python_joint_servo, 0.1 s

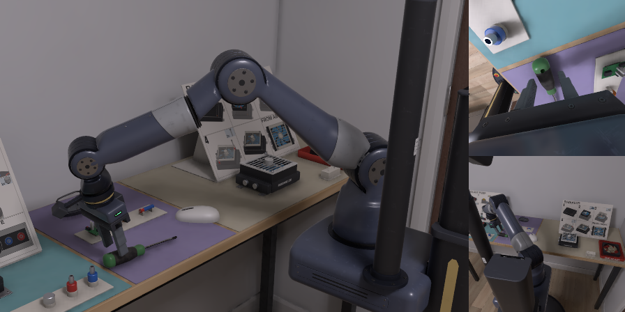R joints -48 62 50 -9 80 -32, 455 397 46, -4 -26 -96, 99 -12 0, 44. Torso joints 491. Base. Camera -452 1210 692, 56 -76 -34, -80 -60 3
arm.servo_j([-0.846, 1.088, 0.880, -0.150, 1.397, -0.560])
arm.gripper.move(0.044)
torso.move(0.491)
base.move(0.000, 0.000, 0.000)

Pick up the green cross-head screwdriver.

arm.servo_j([-0.850, 1.100, 0.869, -0.149, 1.397, -0.556])
